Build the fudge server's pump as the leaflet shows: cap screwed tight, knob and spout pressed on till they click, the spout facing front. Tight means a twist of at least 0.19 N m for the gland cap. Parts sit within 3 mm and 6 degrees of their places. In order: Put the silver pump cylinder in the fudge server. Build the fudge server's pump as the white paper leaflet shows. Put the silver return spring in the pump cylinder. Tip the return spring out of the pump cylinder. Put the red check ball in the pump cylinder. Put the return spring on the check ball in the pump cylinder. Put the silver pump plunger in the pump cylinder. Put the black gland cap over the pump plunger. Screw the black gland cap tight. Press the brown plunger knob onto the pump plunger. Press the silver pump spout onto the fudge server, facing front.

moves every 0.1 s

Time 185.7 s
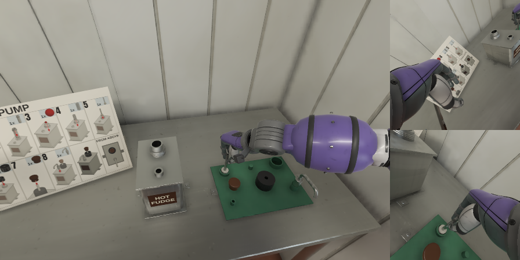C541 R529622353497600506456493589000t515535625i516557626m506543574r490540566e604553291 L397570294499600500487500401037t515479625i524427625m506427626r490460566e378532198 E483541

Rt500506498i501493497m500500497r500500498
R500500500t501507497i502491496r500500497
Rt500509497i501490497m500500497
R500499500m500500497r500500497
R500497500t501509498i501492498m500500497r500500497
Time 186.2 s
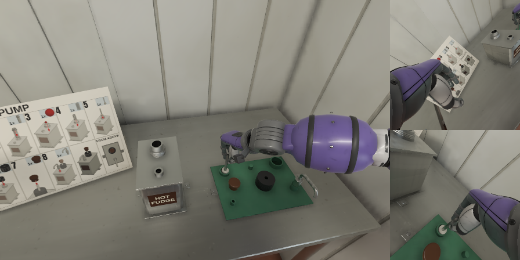C541 R530622353497600506456493589000t515535624i516555626m506543570r490540563e604553291 L397570294499600500487500401037t515479625i524427625m506427626r490460566e378532198 E483541

R500495500m500500497
Rm500500497r500500497
hold
Rm500500497r500501497
hold
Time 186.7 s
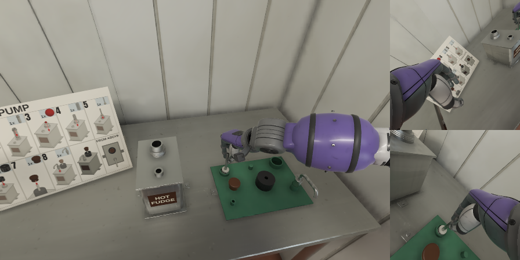C541 R530621353497600506456493589000t515535624i516556626m506544566r490541558e604552291 L397570294499600500487500401037t515479625i524427625m506427626r490460566e378532198 E483541

R500498500m500500497r500501498
R500490500
R498479500m500501498r500501498
R493467499
R486457498
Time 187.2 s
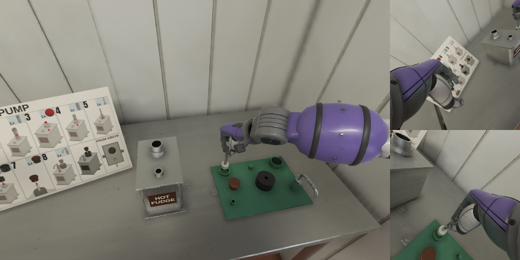C541 R528611353497600506456493589000t515535624i516556626m506545564r490542556e605550291 L397570294499600500487500401037t515479625i524427625m506427626r490460566e378532198 E483541

R478453497e493487512
R471454495e487488517
R467457494
R465458494
R462461494
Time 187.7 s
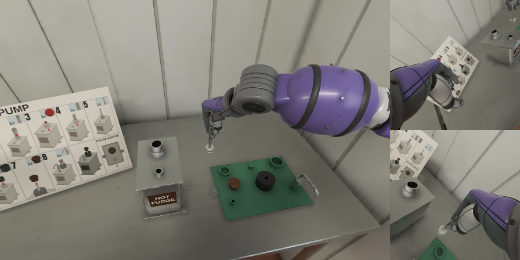C541 R512587350497600506456493589000t515535624i516556626m506545563r490542556e597545299 L397570294499600500487499401037t515479625i524427625m506427626r490460566e378531198 E483541

R460463494
R458466494
R456468493e459488524
R454471493e456486522
R454476493
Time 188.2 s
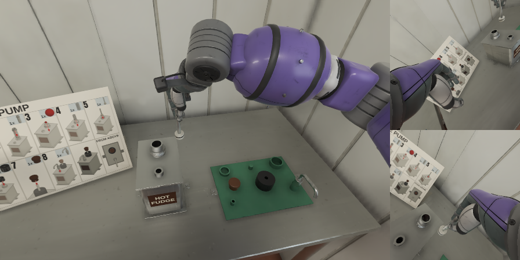C541 R488570347497600506456493589000t515535624i516556626m506545563r490542556e578540312 L397570294499600500487500401037t515479625i524427625m506427626r490460566e378532198 E483541

R456487493t502509497m500500499r500501500
R463498494
R475509496
R488514498
R496512499
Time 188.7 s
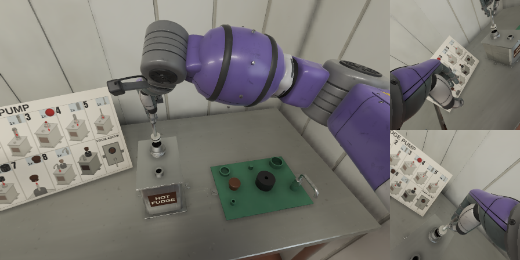C541 R475572345497600506456493590000t515535624i516556626m506545563r490543556e562540317 L397570294499600500487499401037t515479625i524427625m506427626r490460566e378532198 E483541

hold
hold
hold
R501502501
R502504502
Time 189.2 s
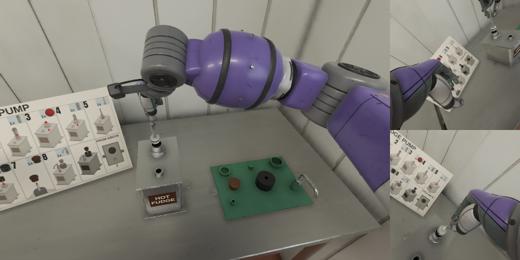C541 R475573345497600506456493589000t515535624i516556626m506545563r490543556e562541317 L397570294499600500487500401037t515479625i524427625m506427626r490460566e378532198 E483541

R502506502
R501506501
R500507500
R500506500
R500504500
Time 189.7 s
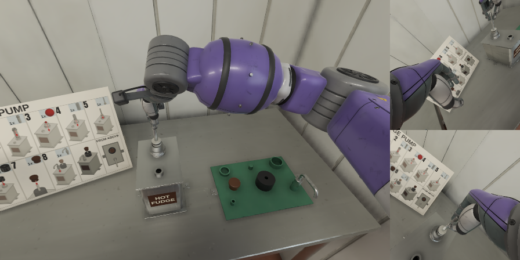C541 R475577346497600506456493589000t515535624i516556626m506545563r490543556e563543316 L397570294499600500487500401037t515479625i524427625m506427626r490460566e378532198 E483541

hold
hold
hold
R500506499501500500500
R500512498502500499500e501503499
R500519498e501506499
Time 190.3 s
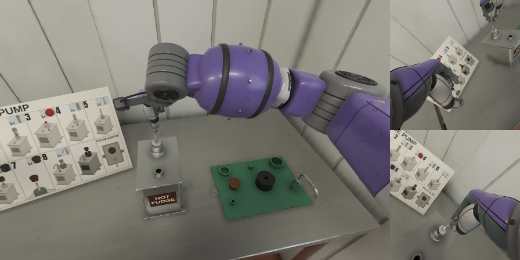C541 R475580345497600507456492589000t515535624i516556626m506545563r490543556e563544316 L397570294499600500487500401037t515479625i524427625m506427626r490460566e378532198 E483541

R500521500e501509498
R500522500e502511498
R500514501
R501509500
hold
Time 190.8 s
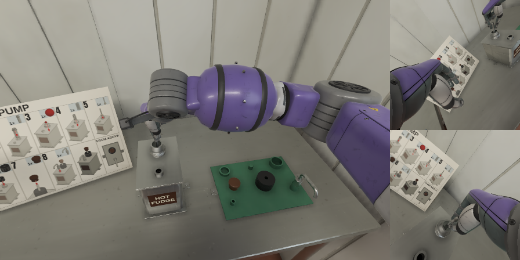C541 R475588345498600508456492589000t515535624i516556626m506545563r490543556e563548315 L397570294499600500487500401037t515479625i524427625m506427626r490460566e378532198 E483541

hold
hold
Rt501504499i501496499
R500498500t500499500i500499500
R500489500i500501500
R499479500t500498500i500502500
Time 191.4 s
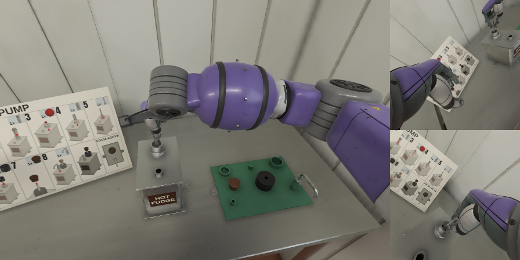C541 R475585345497600508456492589003t515533624i516557626m506545563r490543556e563547315 L397570294499600500487500401037t515479625i524427625m506427626r490460566e378532198 E483541

R499473500t500498500
R500474500500499500500t500498500i499503500
R500484500t500492500i499510499m500499505r500498504
R500494500500500500500t500491500i499511499m500499504r500499505
R500499500t500494500m500499508r500499506
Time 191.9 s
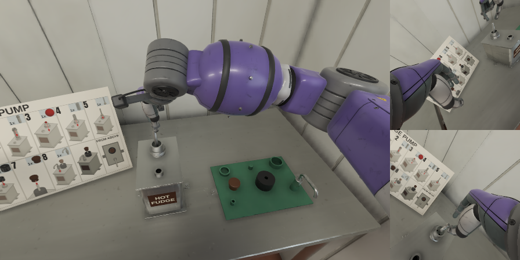C541 R475577345497600508455492589015t515526624i515567625m506544567r490542560e563543316 L397570294499600500487500401037t515479625i524427625m506427626r490460566e378532198 E483541

Rr500499506
Rm500498504
Rt500496501i500506502m500498505
Rt500485502i502517502m499501521r500500501
Rt500473501i505527501m498522545r500500501
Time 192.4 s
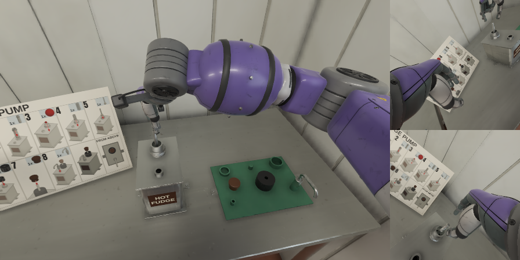C541 R475577345497600508455492589030t515516626i516580627m506541584r490541565e563543316 L397570294499600500487500401037t515479625i524427625m506427626r490460566e378532198 E483541

Rt500469498i507529498m498553549
Rt500476496i506520497m501561532r500500501
Rt500487497i504510497
Rm502521500
hold
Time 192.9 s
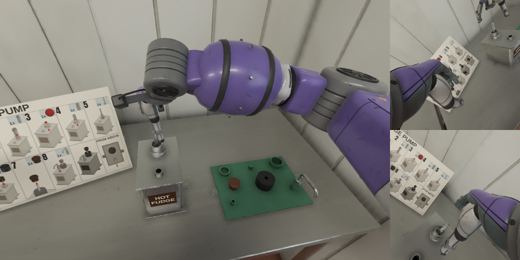C541 R475577345497600508455492589096t515487623i523605624m506605625r490541566e563543316 L397570294499600500487500401037t515479625i524427625m506427626r490460566e378532198 E483541

Rt500503501i501499501m500499500
R506498500t500511502i500490502m500492500
R516495499500501500500t500511501i500485501m500489499
R530498499499502500500t500511501m500488500e529496494
R543506498499503500500t500502500i500501500m500499500e541499488
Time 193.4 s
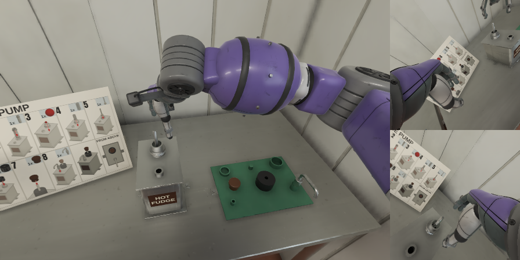C541 R484576345497600508457492590077t515500625i523591625m506593625r490541566e569542315 L397570294500600500487500401037t515479625i524427625m506427626r490460566e378532198 E483541

R552513498499504500500t500508500i500499500m500496500r500500498e549503482
R554517498498504500500t500503500m500497500r500499500e549504477
R554521498498504499500m500496500e548503474
R554522498498504499500i501500500m500498500r500500501
R551523498498504499500t500502500i500499500m500499500
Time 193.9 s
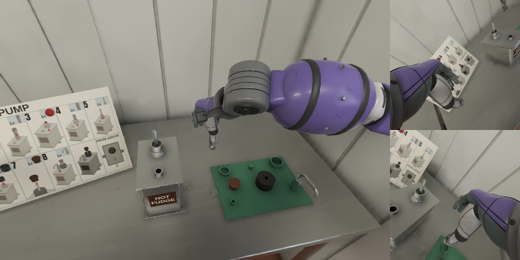C541 R512586343498600505464494593073t515504625i524591626m506591625r490540566e594543302 L397570294500600500487500401037t515479625i524427625m506427626r490460566e378532198 E483541

R552524498498505500500t500507500i500497500m500497500r500501498
R551527498499505500500t500501500i500499500m500499500r500500501
R550528498499504499500t500498500m500501500r500500501
R548529498498504499500m500501500
R548531499498504500500i500501500m500501500
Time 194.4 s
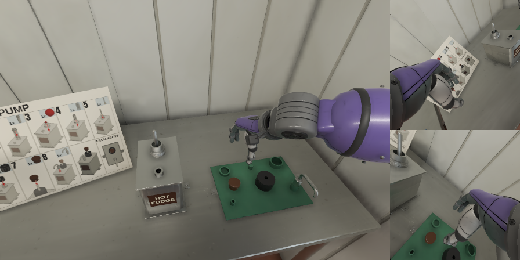C541 R538601342499600503471497596071t515504625i524590626m506590625r490540566e612542284 L397570294500600500487500401037t515479625i524427625m506427626r490460566e378532198 E483541

R547534499499505500500
R544536498499505499500
R540539498499504499500
R535542499499504499500
R525538500499503500500
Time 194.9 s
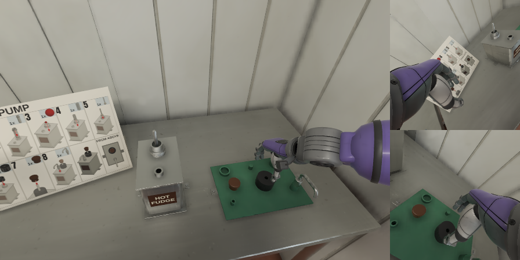C541 R560621341500600501478499598072t515504625i524590626m506590625r490540566e618540274 L397570294499600500487500401037t515479625i524427625m506427626r490460566e378532198 E483541

R514532499499502500500
R505520500
R501509500
hold
hold
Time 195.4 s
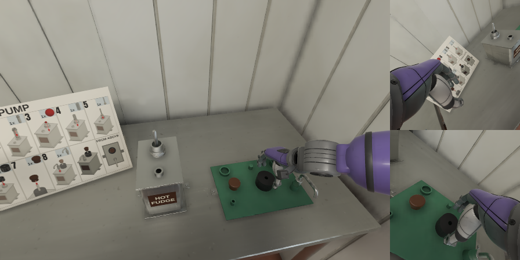C541 R562628341500600500479500598072t515504625i524590626m506590625r490540566e617542274 L397570294499600500487500401037t515479625i524427625m506427626r490460566e378532198 E483541

R500507500t500501500i500497500m500497500
R500515500t500503500i500496500m500495500
R500517500i500496500m500495500
R500514500t500503500i500496500m500495500
R500509499t500503500i500496500m500495500
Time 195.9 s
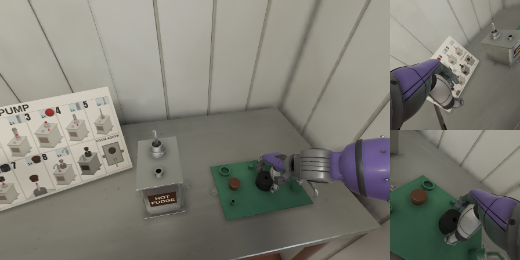C541 R562634340500600500479500598063t515507625i524585626m506584625r490540566e616545276 L397570294499600500487500401037t515479625i524427625m506427626r490460566e378532198 E483541

Ri500496500m500495500
Rt500503500i500495500m500495500
Rt500503500i500495500m500495500
Rt500503500i500495500m500495500
Rt500499500i500495500m501500500
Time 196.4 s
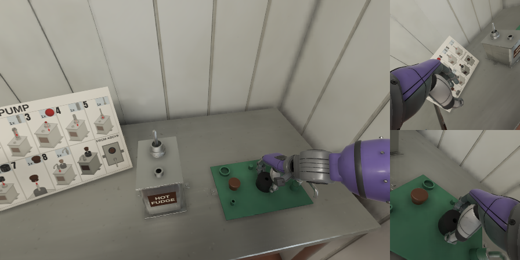C541 R562635340500600500479500598054t515509625i524579626m506578625r490540566e616545276 L397570294499600500487500401037t515479625i524427625m506427626r490460566e378532198 E483541

Ri500495500m500501500
Rt500506499i500498499m500497499r500500499
Rt501514499i499496499m499493499r500500497
Rt501520498i499494499m500491498
Ri499492499r500500497
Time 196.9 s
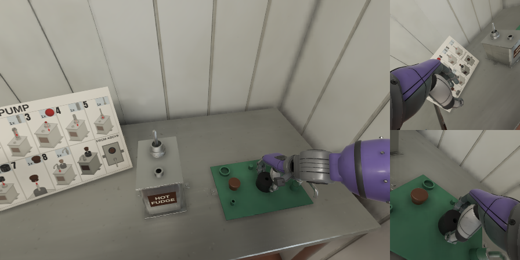C541 R562635340500600500479500598052t515511624i524578625m506577625r490540564e616545276 L397570294499600500487500401037t515479625i524427625m506427626r490460566e378532198 E483541

Rt501519498i499490499m500490498r500500497
R500498500t501518498
R499490500500499500500r500500497
R497480501500497500500r500500497
R492470501500491500500
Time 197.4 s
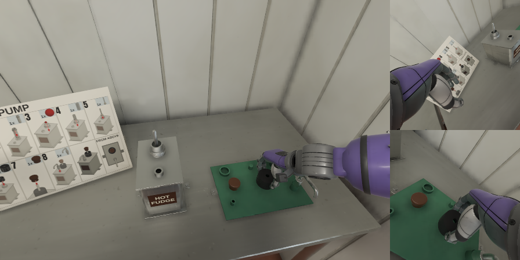C541 R561629341500600500476500597051t515511624i524577625m506577625r490541559e617543275 L397570294499600500487500401037t515479625i524427625m506427626r490460566e378532198 E483541

R487465500500486500500r500501497
R481464500500483500500
R478466501500482500500
R476468501499481500500r500501499
R474470502499480500500
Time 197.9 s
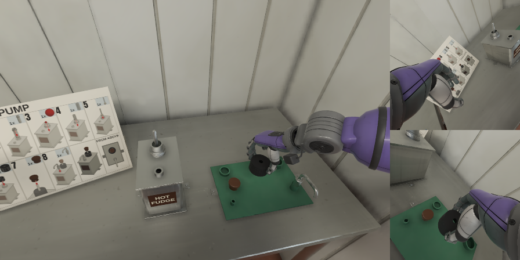C541 R551611341500600500447500585051t515511624i524577625m506577625r490542557e618539274 L397570294499600500487500401037t515479625i524427625m506427626r490460566e378532198 E483541

R473472501500480500500
R471472501500480500500e493498514
R471474501500481500500
R470474502500481500500
R470475501500481500500
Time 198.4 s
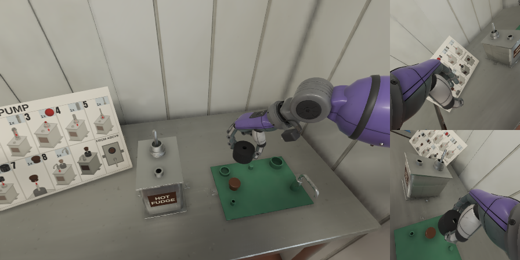C541 R535597342501600500421500561051t515511624i524577625m506577625r490542556e614538281 L397570294499600500487499401037t515479625i524427625m506427626r490460566e378531198 E483541

R469476502500481501500
R468477502499481501500
R467477502499480500500
R468478501500481500500
R467478501500481500500
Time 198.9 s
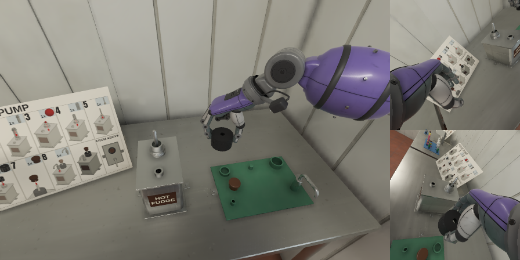C541 R518585342500600500405500530051t515511624i524577625m506577625r490542556e604540294 L397570294499600500487499401037t515479625i524427625m506427626r490460566e378531198 E483541

R466479501500481500500e472497525
R465480502500481500500e468495526
R466482502500481500500
R465483501500481500500
R465482501500481500500
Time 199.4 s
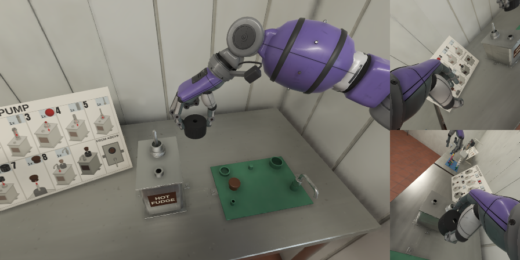C541 R500575344500600500400500494051t515511624i524577625m506577625r490542556e587538308 L397570294499600500487499401037t515479625i524427625m506427626r490460566e378532198 E483541

R465484501500481500500t500519498r500501499
R464486502500481500500
R462489502500482500500
R462494501501483500500
R464499501501485500500e456495509
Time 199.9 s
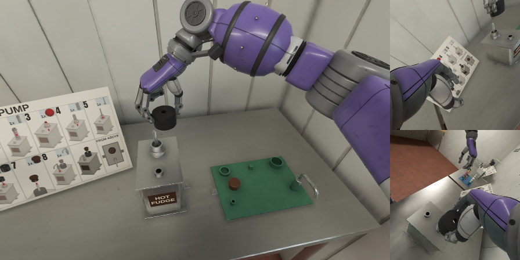C541 R481569344500600500408500462051t515511624i524577625m506577625r490543555e563537317 L397570294499600500487499401037t515479625i524427625m506427626r490460566e378532198 E483541

R475508501500489500500e468499504
R485513501500493500500e481504501
R494510500
hold
hold
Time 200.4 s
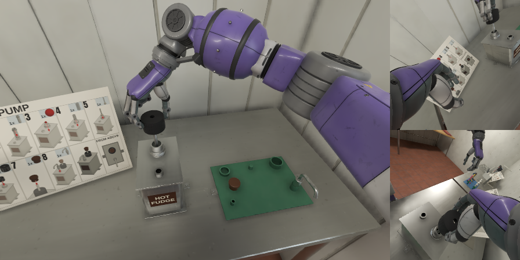C541 R475573345500600500411500454051t515511624i524577625m506577625r490543555e554537318 L397570294499600500487500401037t515479625i524427625m506427626r490460566e378532198 E483541

R500500500
hold
R500506501
R500514500500500501500
R499521500
R499523500501500501500
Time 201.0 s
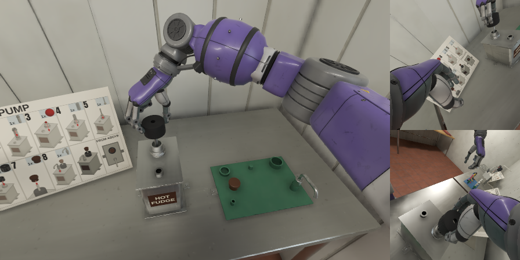C541 R475578345499600500411499454051t515511624i524577625m506577625r490543555e554540318 L397570294499600500487500401037t515479625i524427625m506427626r490460566e378532198 E483541

R499520500
R500515500
R500511500500498500500
R500508500500495500500
R500506500500493500500
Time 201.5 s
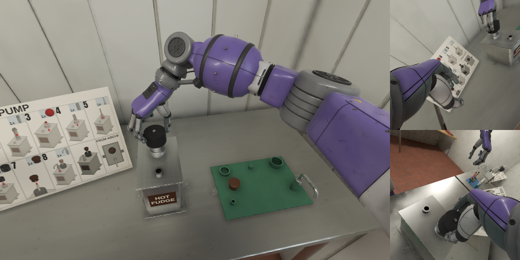C541 R474586345499600501413499451051t515511624i524577625m506577625r490543555e553544317 L397570294499600500487500401037t515479625i524427625m506427626r490460566e378532198 E483541

R500506500500491500500
R500507499500490500500
R499507499500489500500
R499506500500489500500
R500506500500489500500
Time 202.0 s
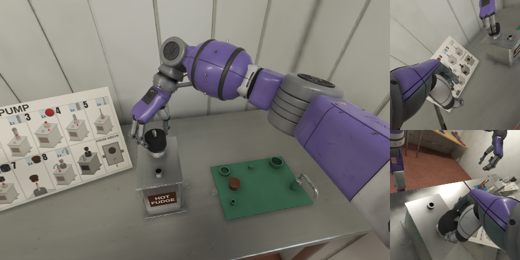C541 R474590345499600500423499436051t515511624i524577625m506577625r490543555e547546317 L397570294499600500487500401037t515479625i524427625m506427626r490460566e378532198 E483541

R500506500500490500500
R500506500500491500500
R500506499500493499500e492498500
R500507500t502519498e496499499
R500506500501503499500e503501500
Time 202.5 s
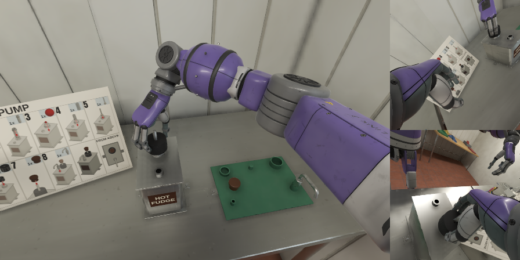C541 R474593345499600500433499426051t515511624i524577625m506577625r490543555e543546317 L397570294499600500487499401037t515479625i524427625m506427626r490460566e378532198 E483541

R500503501500510499500e511502500
R502501501500522499500
R502501502500538499500
R503501502500548500500
R503502501500551501500e546496494
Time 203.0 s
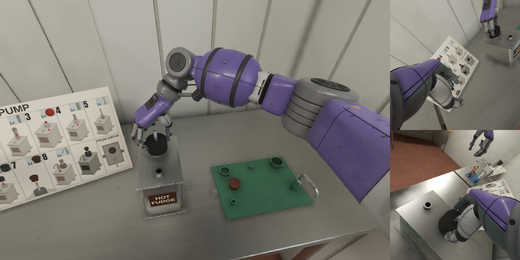C541 R474594345501600500406501467051t515511625i524577625m506577625r490543555e557547316 L397570294500600500487500401037t515479625i524427625m506427626r490460566e378531198 E483541

R502502501500550501500
R502502500500549500500
R502502499500547500500t502517498m500489497e515499497
R502502499500547500500
R502502499500548500500
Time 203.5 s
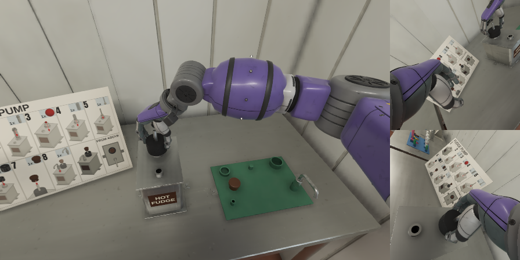C541 R475594345500600500414500550051t514512625i524578625m506578625r490543555e568545315 L397570294500600499487499401037t515479625i524427625m506427626r490460566e378532198 E483541

R501502499500550500500
R501502499500552500500
R501502499500552500500e465507504
R500502499500553500500
R500501499500553499500
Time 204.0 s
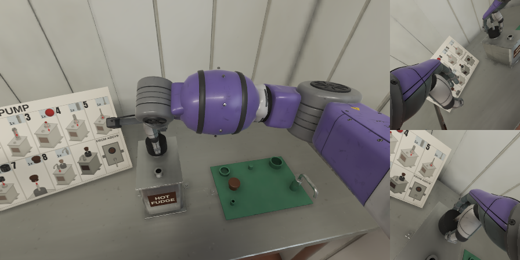C541 R475594346499600500488500599051t515511625i524577625m506577625r490543555e554549317 L397570294499600500487500401037t515479625i524427625m506427626r490460566e378532198 E483541

R499502498500553499500e450502500
R499502498500552499500e451486500
R499502498500553499500e452474499
R499502499500554499500e453470495
R499502499500553499500t504518498e455473492
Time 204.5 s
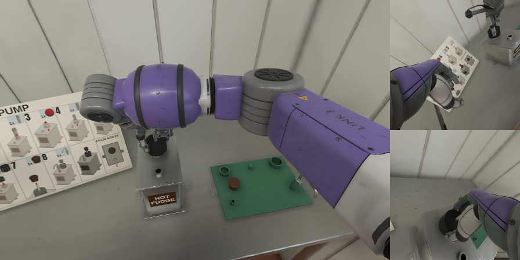C541 R475594345500600500574500568051t514512624i524577625m506577625r490543555e530541316 L397570294499600500487499401037t515479625i524427625m506427626r490460566e378532198 E483541

R499502499500553500500e456476488
R498501500500551500500e460486486
R498501500500534500500
R498501500500515500500
hold
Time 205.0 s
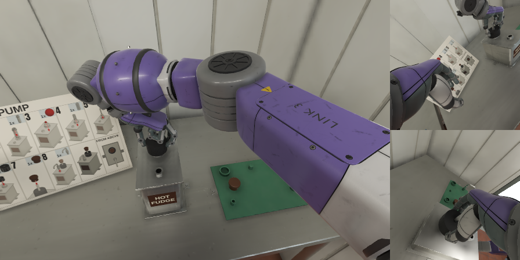C541 R475594345501600500600499506051t515512624i524577625m506578625r490543555e515535312 L397570294499600500487499401037t515479625i524427625m506427626r490460566e378531198 E483541

hold
R499500500
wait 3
R500500500
hold
hold
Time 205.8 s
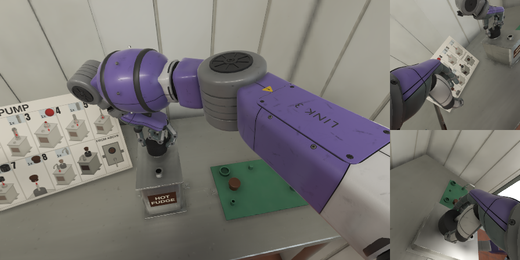C541 R475594345500600500600500506051t516511625i524577625m506577625r490543555e516535312 L397570294499600500487500401037t515479625i524427625m506427626r490460566e378531198 E483541

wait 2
R499500501500499500500t501509499i499495499m500495499
R498500501500498500500t500501500i500499500m500499500
R498500501500496500500t500499500i500501500m500501500
R498500501500490501500t500498500i500501500m500501500e505494502
R499500501500473501500t500498500i500502500m500501500e515482507
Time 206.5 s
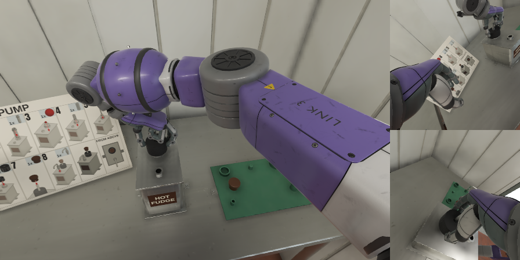C541 R475594345500600500598500518056t516510624i524580626m506580625r490543555e516534312 L397570294499600500487500401037t515479625i524427625m506427626r490460566e378532198 E483541

R499500500500455500500t500497500i500502500m500502500
R500501500500447499500t500497500i500506500m500505500r500498504e534479512
R500500500500444500500t500499500i500505500m501506500r500497506
R501500500499445500500i500503500m501504500r500498508
R501499499499446500500
